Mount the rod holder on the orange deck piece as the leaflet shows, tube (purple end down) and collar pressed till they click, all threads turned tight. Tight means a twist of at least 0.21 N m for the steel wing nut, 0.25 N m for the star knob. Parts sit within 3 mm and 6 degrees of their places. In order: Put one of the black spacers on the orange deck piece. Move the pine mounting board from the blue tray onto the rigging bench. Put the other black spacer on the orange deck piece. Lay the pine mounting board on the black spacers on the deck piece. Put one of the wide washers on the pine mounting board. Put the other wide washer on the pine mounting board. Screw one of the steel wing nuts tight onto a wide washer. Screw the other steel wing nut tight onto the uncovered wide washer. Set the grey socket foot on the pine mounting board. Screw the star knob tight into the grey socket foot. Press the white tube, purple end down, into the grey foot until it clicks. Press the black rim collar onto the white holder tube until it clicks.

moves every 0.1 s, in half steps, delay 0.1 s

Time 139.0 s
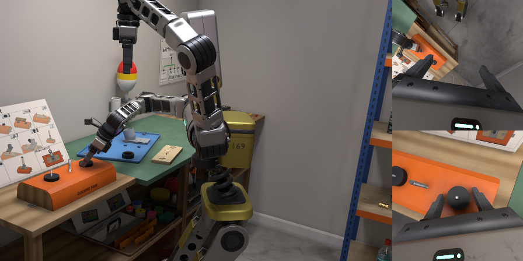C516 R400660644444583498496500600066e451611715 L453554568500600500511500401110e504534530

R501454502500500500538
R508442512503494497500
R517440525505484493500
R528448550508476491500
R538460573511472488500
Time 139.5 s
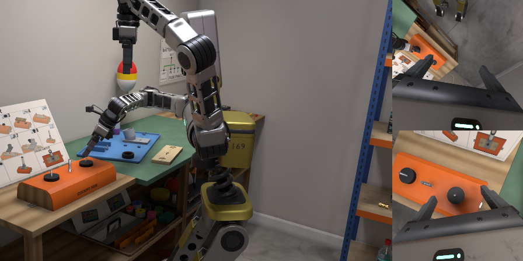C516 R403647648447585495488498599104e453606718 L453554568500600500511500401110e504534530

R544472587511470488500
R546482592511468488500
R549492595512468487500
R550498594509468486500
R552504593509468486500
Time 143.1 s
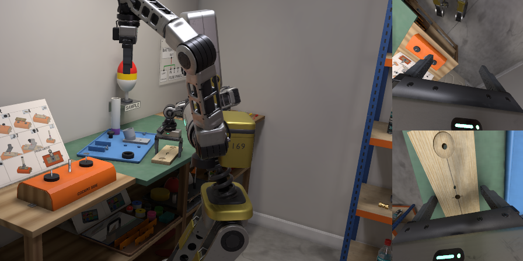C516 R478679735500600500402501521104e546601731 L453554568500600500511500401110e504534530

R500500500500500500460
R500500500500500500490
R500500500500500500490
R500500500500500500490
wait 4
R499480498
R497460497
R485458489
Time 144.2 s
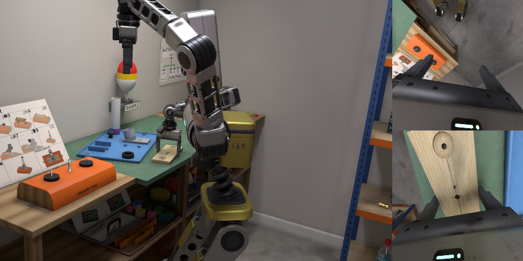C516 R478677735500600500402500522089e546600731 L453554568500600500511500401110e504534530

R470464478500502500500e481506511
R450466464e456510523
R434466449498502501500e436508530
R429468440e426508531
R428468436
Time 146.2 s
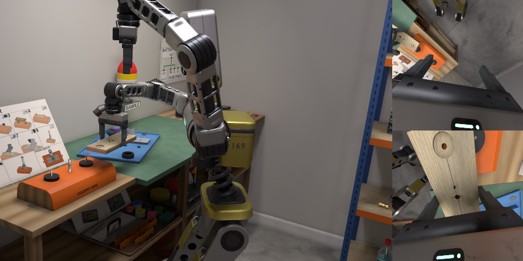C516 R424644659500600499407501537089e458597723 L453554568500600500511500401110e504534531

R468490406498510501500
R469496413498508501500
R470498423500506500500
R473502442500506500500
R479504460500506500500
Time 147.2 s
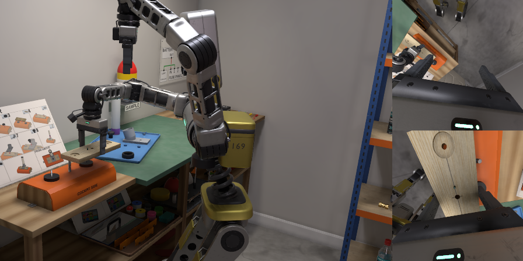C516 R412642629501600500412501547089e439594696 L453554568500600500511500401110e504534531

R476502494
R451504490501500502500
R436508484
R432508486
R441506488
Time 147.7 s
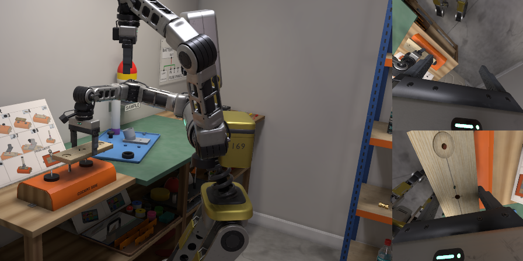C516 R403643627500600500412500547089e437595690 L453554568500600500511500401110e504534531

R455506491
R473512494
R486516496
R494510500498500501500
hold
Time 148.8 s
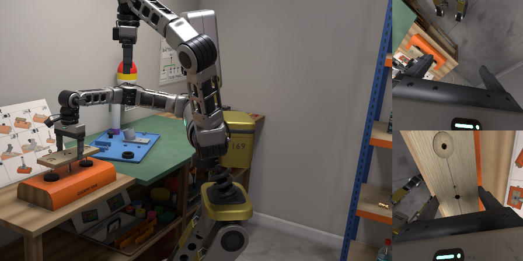C516 R392648625500600500411500546089e435597683 L453554568500600500511500401110e504534531

R500510500
R500510500
R500512500
R500510500
R500510500
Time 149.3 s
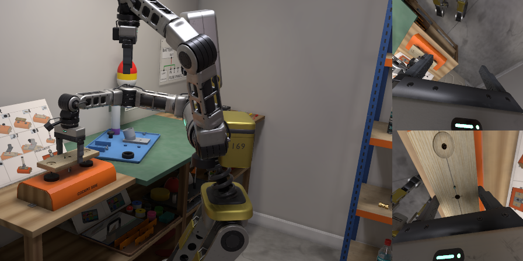C516 R392651625500600500411500546089e435599683 L453554568500600500511500401110e504534531

R500510500
R500510500
R500510500
R502510499
R502510499
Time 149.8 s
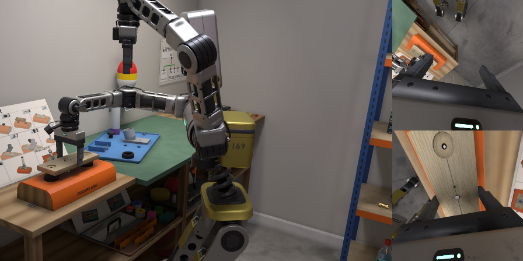C516 R392654625500600500411500546089e435600683 L453554568500600500511500401110e504534531

R500510500
R500510500
R500510500
R500510500
R500510500
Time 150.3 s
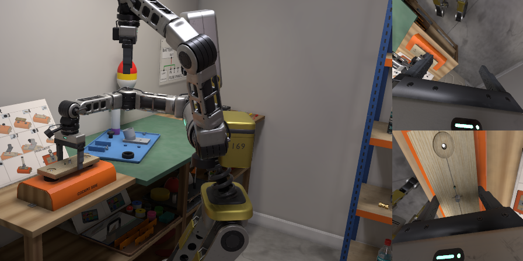C516 R392657625500600500411500546089e435602683 L453554568500600500511500401110e504534531

R500510500
R500508500
hold
R500500500
hold
hold
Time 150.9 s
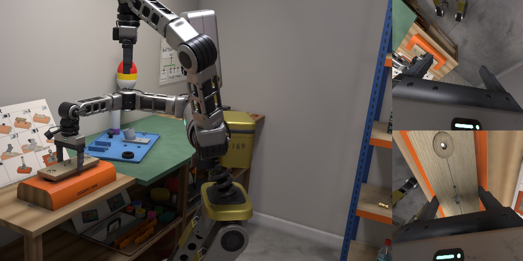C516 R392658625500600500411500546089e435602683 L453554568500600500511500401110e504534531

hold
hold
hold
R500500500500500500515
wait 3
R500498500
R500478500
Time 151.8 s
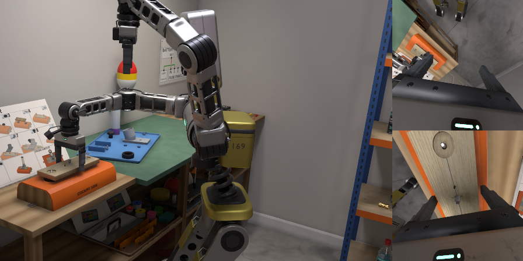C516 R392658625500600500411500546104e435602683 L453554568500600500511500401110e504534531

R500456500
R500452503501506502500
R501462507501514504460
R502466520502522506460
R501464531502530509460
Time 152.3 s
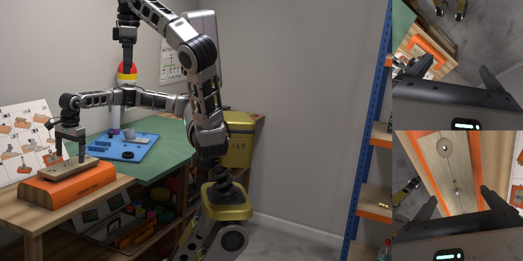C516 R392649626498600500414498551098e435598684 L453554568500600500511500401110e504534531

R500466543502536509473
R502472551502538509500
R502478557502536509500
R502480560502536509500
R502486562502538509500
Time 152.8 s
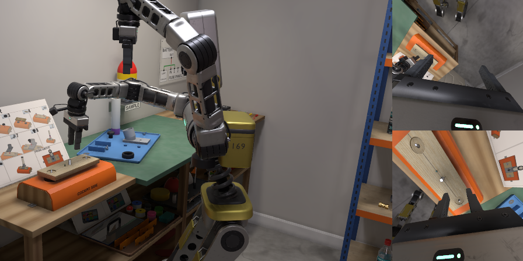C516 R393640639490599505438490578040e440593697 L453554568500600500511500401110e504534531

R501490565502538509500
R500492567502536509500
R500494567502536509500
R501498568504536510500
R501502571504536510500
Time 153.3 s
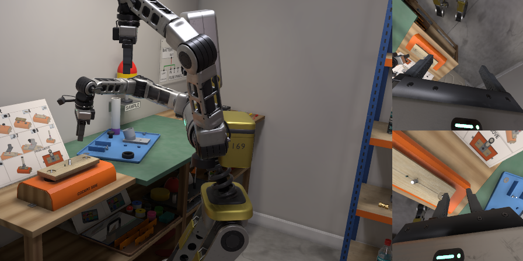C516 R393638658484598511471484594040e447592709 L453554568500600500511500401110e504534531

R499504572502538509500
R499506572502538509500
R501508574502536509500
R501510574502536509500
R501512574502538509500e529504530
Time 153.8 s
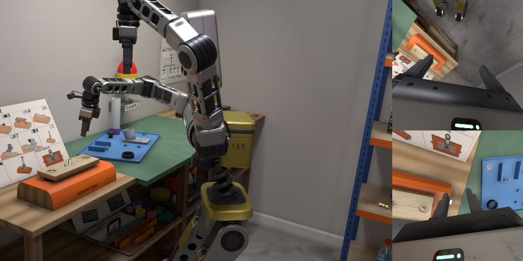C516 R393639678480596520507481598040e455595719 L453554568500600500511500401110e504534531

R501512574502538509500e532502530
R502514575502536509500
R502516575502536509500
R502518575502538509500
R502518575502538509500
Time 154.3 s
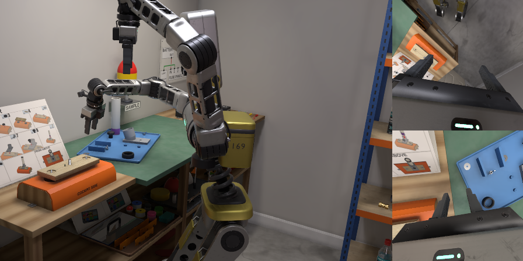C516 R394643697481594528540482590040e461596725 L453554568500600500511500401110e504534531

R502520578502536509500
R502520578502536509500
R503522577502538509500
R503522577502538509500
R505522575502536509500
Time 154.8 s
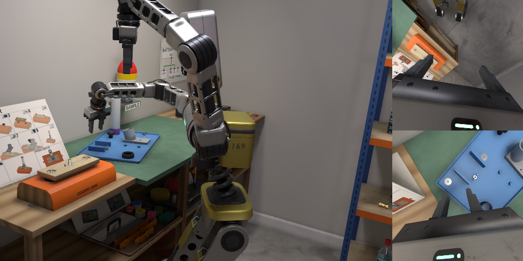C516 R395648718485592536570485569040e468599730 L453554568500600500511500401110e504534531

R505524575502536509500
R505524575502538509500
R505526575502538509500
R505526573502536509500e504502502
R507526571502536509500
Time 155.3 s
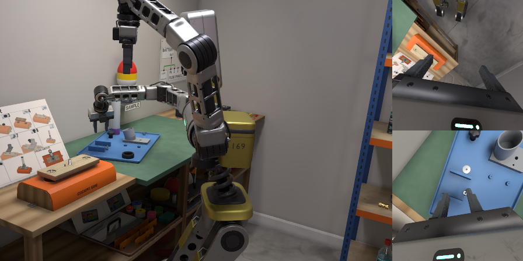C516 R396656741492590542593491536040e471602732 L453554568500600500511500401110e504534531

R506524567502536509500
R507524563502536509500
R505520551502532509500
R505516536502528506500
R503510521501520504500
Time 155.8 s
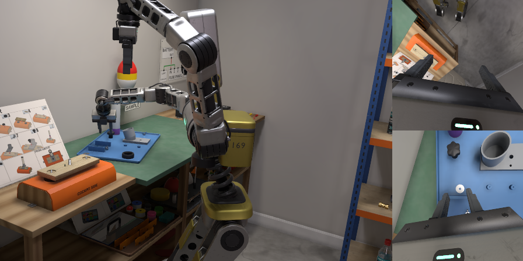C516 R398662758500589545600498504040e469604731 L453554568500600500511500401110e505533530

R501506510500514503500
R500504503501508502500
hold
hold
hold
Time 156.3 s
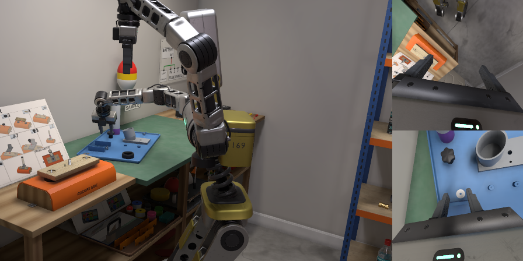C516 R398664760503589546600500494040e468604730 L453554568500600500511500401110e504533530

hold
R503520503
R505542506
R504552507
R502548506
R501538504
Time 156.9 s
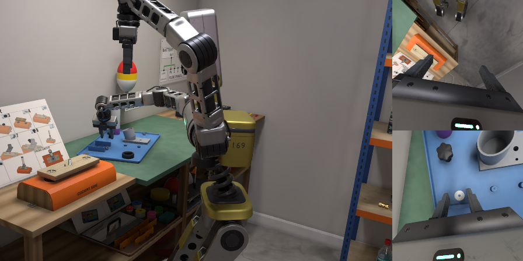C516 R399671761503589546600500494040e468606730 L453554568500600500511500401110e504533530

R503528503
R500514500
R500504500
hold
R500502500497500500460
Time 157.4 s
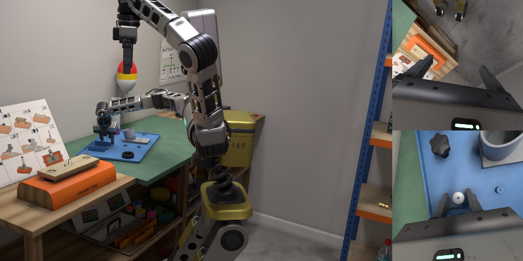C516 R399677762503589546600500494040e467609729 L453554568500600500511500401110e504533530

hold
hold
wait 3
R499476498500496500500
R499450493500490500500
R498432473500480500500
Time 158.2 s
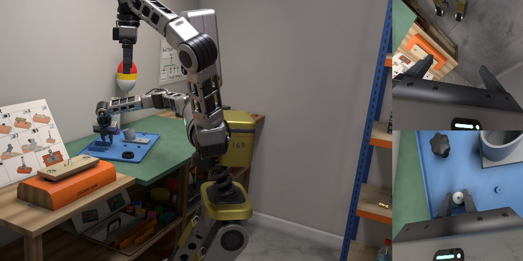C516 R399675762502589545600500496026e468608730 L453554568500600500511500401110e504533530

R493426450502472499500
R490428431502468499500
R490436421500466500500
R486444414500466500500e505480503 Le500502500
R483450408500466500500
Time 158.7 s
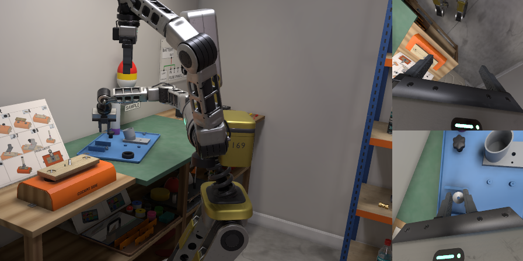C516 R397656747490589544598500522026e474602734 L453554568500600500511500401110e504533530

R482454404500466500500
R481460402500466500500
R480464401500464500500
R478466399500464500500
R477472398500466500500e466482477
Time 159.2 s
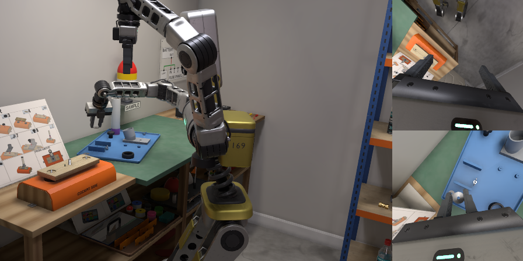C516 R392644721476589539585500553026e470599732 L453554568500600500511500401110e504533531

R477476398500466500500
R478476397500466500500
R479480394500466500500
R477486395498466501500
R479490394498464501500
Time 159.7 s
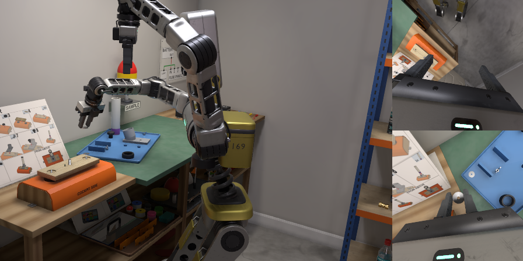C516 R385636689463588528561500580026e457595721 L453554568500600500511500401110e504534531

R481492394500464500500
R483494393499466498500
R483500393499466498500e462490451
R487504391500464500500
R490508392498464501500
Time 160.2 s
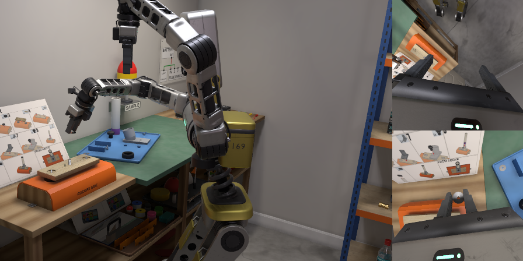C516 R380635659456589514531500595026e446593708 L453554568500600500511500401110e504534531

R494512391498466501500
R499516392500466500500
R503520394499466498500
R510526396499466498500
R515528399500466500500
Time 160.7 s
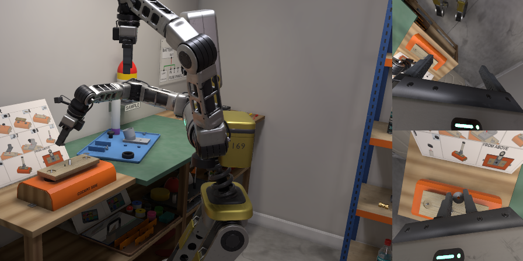C516 R380640629455589499498500600026e437595692 L453554568500600500511500401110e504534531

R520532408500468500500e486508454
R519532422499472498500
R512522447497478500500
R505514472498484501500
R501508489500492500500
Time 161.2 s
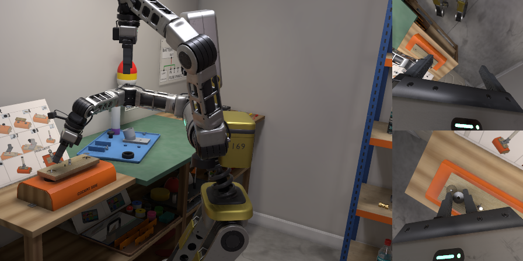C516 R384647608457589487472501596026e435598682 L453554568500600500511500401110e504534531

hold
hold
hold
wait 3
R487502488
R476506479
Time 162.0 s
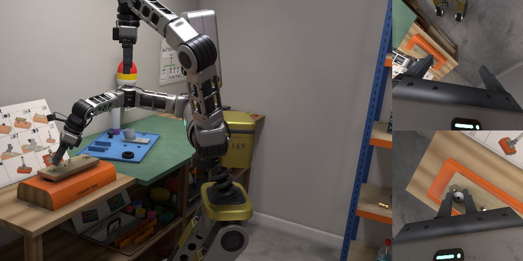C516 R384648608457589486470500595026e435598682 L453554568500600500511500401110e504534531

R479514482
R489516491
R496510498
R499504498
R500502500
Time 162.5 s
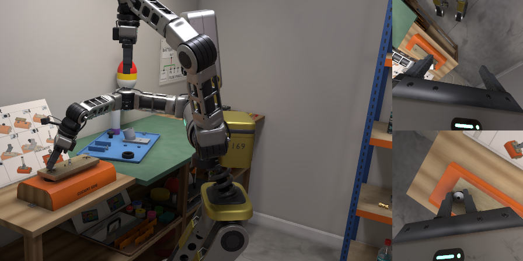C516 R379651604457589486470500595026e434600677 L453554568500600500511500401110e504534531

hold
hold
R500504500
R500510500
R500512500
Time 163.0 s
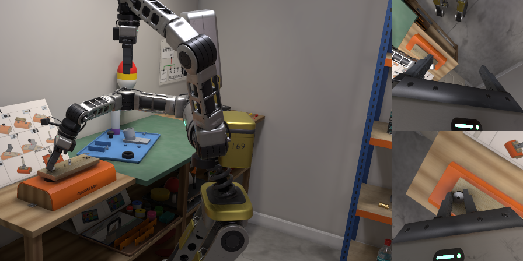C516 R379651604457589486470500595026e434600677 L453554568500600500511500401110e504534531

R500510500
R500510500
R500510500
R500506500
R500506500
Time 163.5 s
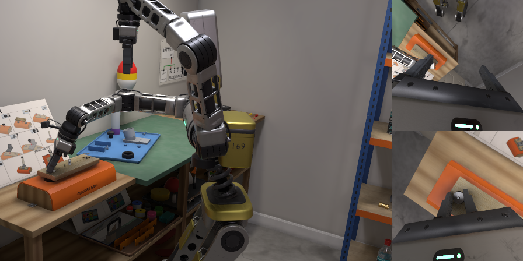C516 R379654604457589486470500595026e434602677 L453554568500600500511500401110e504534531

hold
hold
R500500500500500500500
hold
hold
hold
R500500500500500500514
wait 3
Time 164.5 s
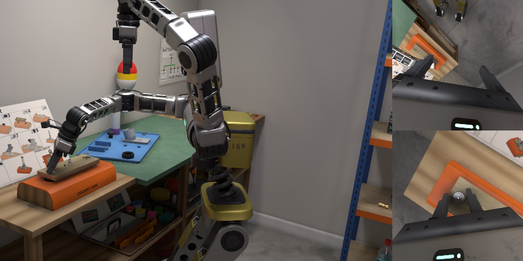C516 R379654604457589486470500595040e434602677 L453554568500600500511500401110e504534531

R500494500
R500478500
R498466507500502500500
R497466521501508502500
R494472542500514503495
R491476569500520503500
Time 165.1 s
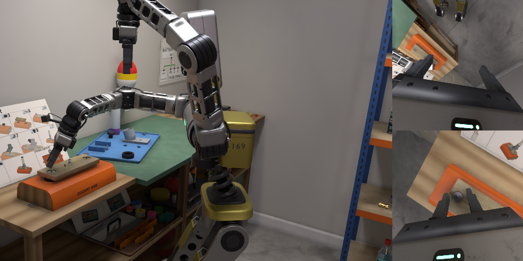C516 R379647607456589488474500597038e434598680 L453554568500600500511500401110e504534531

R490482589500524503500
R491490599501526504500
R489498603501526504500
R492506603501524504500
R493512602500524506500
